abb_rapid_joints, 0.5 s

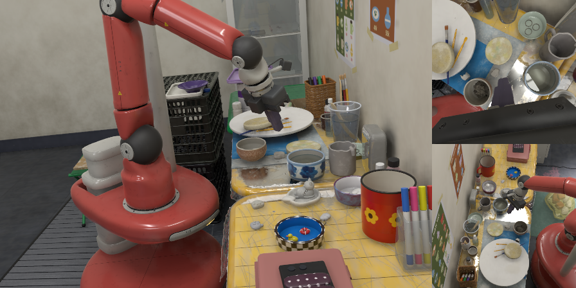R joints -11 -5 14 123 28 54 -79, 369 240 615, 1 39 -92, 100 -2 0, 0. Torso joints 140. Camera 1093 -564 1010, -72 59 -37, 66 74 -12
MoveAbsJ [-11.2,-5.0,13.6,123.2,27.5,53.5,-79.1], vmax, fine, tool0;
g_MoveTo 0.0;
Set_torso [139.8];

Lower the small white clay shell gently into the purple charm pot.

MoveAbsJ [-12.9,-7.4,14.3,126.6,28.9,54.7,-84.9], vmax, fine, tool0;
g_MoveTo 15.9;
